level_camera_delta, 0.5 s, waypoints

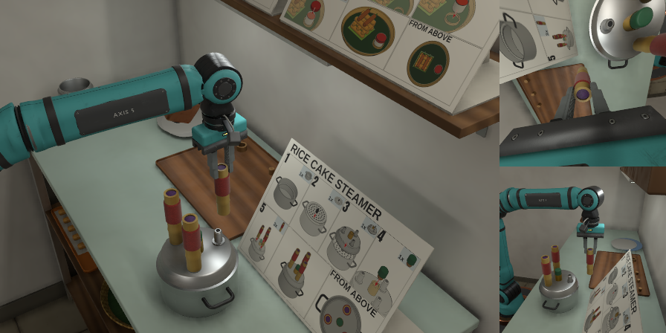R -69 747 1020, 0 100 1, -81 1 -59, 29. Camera 968, -1 59 81, 100 1 0

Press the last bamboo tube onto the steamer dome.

R495419387499500500471
